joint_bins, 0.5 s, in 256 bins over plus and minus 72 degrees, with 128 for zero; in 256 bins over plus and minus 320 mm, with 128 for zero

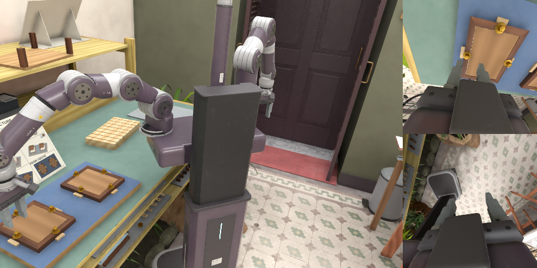R joints 52 -10 49 110 0 29 -52, 222 -400 173, 1 -1 -100, -1 -100 1, 71. L joints 113 53 16 59 0 52 -68, -142 671 109, 1 0 -100, 71 -71 1, 37. Torso joints 793. Base. Camera -972 449 786, 81 -36 -46, -37 -93 6

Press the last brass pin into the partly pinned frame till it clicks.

128 128 128 128 128 128 128 193 128 84 144 171 128 113 128 152 128 128 128 128
